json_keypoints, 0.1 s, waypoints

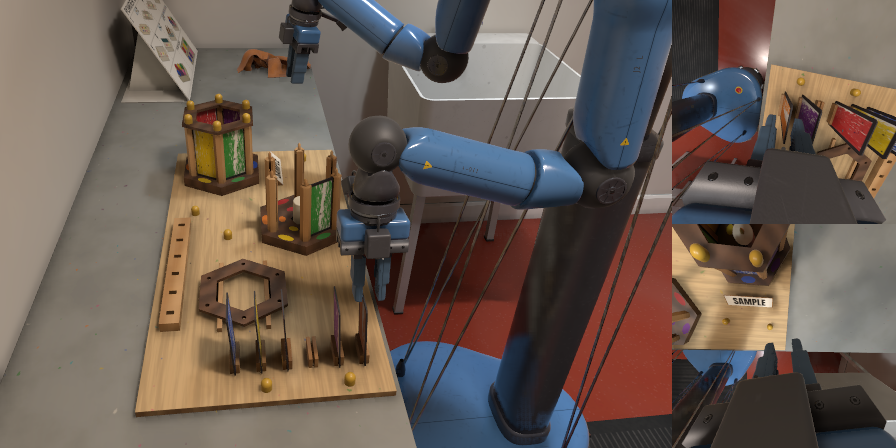R 424 -407 222, 14 -8 -99, 25 -96 11, 23. L 363 243 147, 0 14 -99, 100 1 0, 23. Base. Camera 521 883 726, -13 -81 -58, -99 13 4
{"right": {"points": [408.0, -397.4, 340.9, 418.9, -386.3, 220.0, 429.6, -427.2, 224.7]}, "left": {"points": [363.1, 225.5, 265.6, 384.5, 243.0, 146.9, 341.9, 242.7, 146.9]}, "base": [0.0, 0.0, 0.000]}

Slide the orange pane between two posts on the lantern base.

{"right": {"points": [408.2, -398.5, 340.8, 419.0, -386.4, 220.0, 430.2, -427.1, 224.4]}, "left": {"points": [363.0, 225.9, 238.1, 384.4, 243.4, 119.4, 341.8, 243.1, 119.3]}, "base": [0.7, -0.6, 0.000]}
